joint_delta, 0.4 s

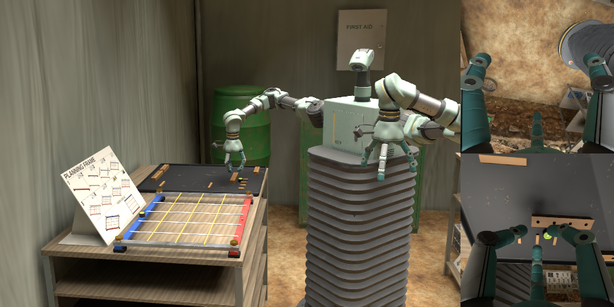R joints 58 100 -74 112 -117 88 -34, 282 -554 81, 0 -1 -100, -93 -36 0, 36, tips 0 -26 147, 22 13 146, -22 13 147. L joints 123 71 -94 106 -132 148 -112, 382 416 328, 0 0 -100, 0 -100 0, 142, tips 0 82 147, 71 -41 147, -71 -41 147. Torso joints 345. Base. Camera 1507 1293 743, -53 -81 -26, -83 55 -2

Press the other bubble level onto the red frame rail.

R514557415552513412565499t500500500i500500500m500500499 L500499500498500500500500 B500500500
